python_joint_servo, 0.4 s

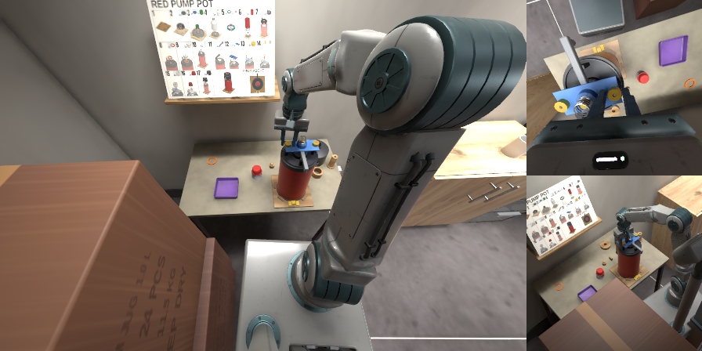R joints 7 13 20 109 -5 59 -160, 489 77 1046, -1 0 -100, 9 100 0, 30. Torso joints 510. Base. Head 2 54. Camera -4 153 1512, 58 2 -81, 4 -100 0
arm.servo_j([0.126, 0.234, 0.351, 1.908, -0.096, 1.023, -2.785])
arm.gripper.move(0.030)
torso.move(0.510)
base.move(0.000, 0.000, 0.000)
head.move(0.038, 0.948)

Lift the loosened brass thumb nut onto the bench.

arm.servo_j([0.057, 0.226, 0.265, 1.910, -0.060, 1.019, -2.179])
